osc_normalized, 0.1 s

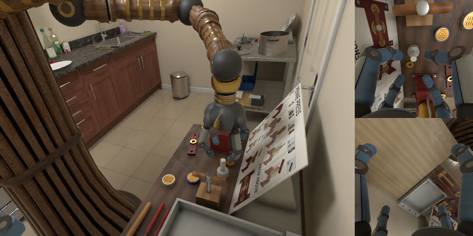R 550 -434 368, 0 0 -100, 0 100 0, 195, tips 0 -110 179, 109 0 179, 0 109 179, -109 0 179. L 682 164 127, -1 0 -100, -70 -71 1, 69, tips 0 45 179, 44 0 179, 0 -44 179, -44 0 178. Camera 809 -354 590, -41 74 -53, 90 43 -10

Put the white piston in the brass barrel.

[0.000, 0.000, 0.000, 0.000, 0.000, 0.000, -1.00, 0.000, 0.000, 0.000, 0.000, 0.000, 0.000, 0.000, 0.000, 0.000, 0.000, 0.000, 0.000, 0.002, -0.002, -0.024, 0.000, 0.000, 0.000, 0.29, 0.000, 0.000, 0.000, 0.000, 0.000, 0.000, 0.000, 0.000, 0.000, 0.000, 0.000, 0.000]
